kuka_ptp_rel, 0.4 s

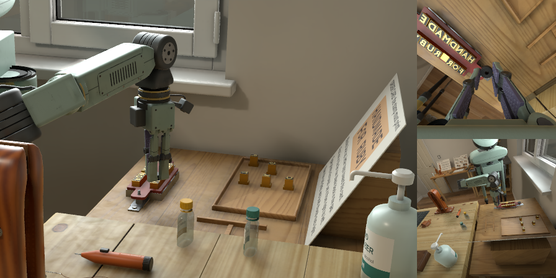R joints 79 104 -65 131 -64 99 27, 542 -56 80, 1 0 -100, 51 -86 1, 24. Torso joints 575. Base. Camera 635 -1395 585, 1 95 -31, 100 0 4

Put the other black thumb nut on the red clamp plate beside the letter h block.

PTP_REL {A1 3.17, A2 -0.08, A3 -0.12, A4 4.30, A5 0.82, A6 -1.72, A7 -7.78}
GRIP(18.0)
